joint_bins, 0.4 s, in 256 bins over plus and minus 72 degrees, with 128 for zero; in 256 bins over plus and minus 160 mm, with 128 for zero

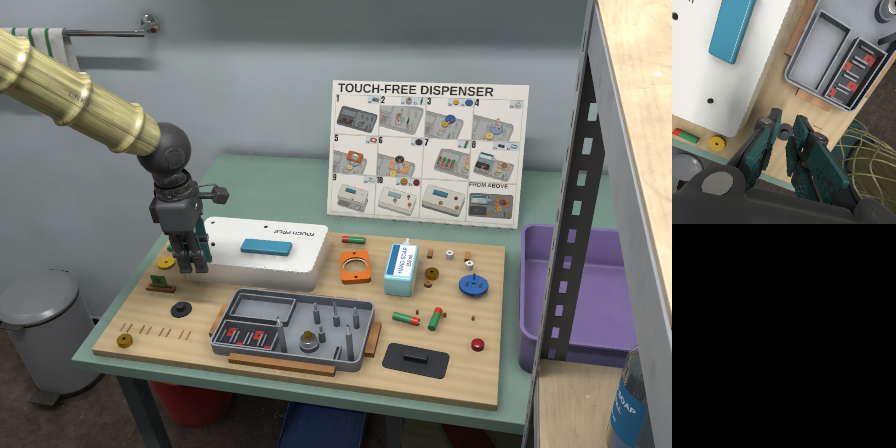R joints 142 -13 -27 116 42 -40 41, 642 -363 131, 0 -1 -100, -100 1 0, 18. Torso joints 597. Base. Camera -252 -737 866, 80 10 -59, 6 -99 -8

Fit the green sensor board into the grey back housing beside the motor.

127 129 143 122 117 133 164 41 127 128 128 128
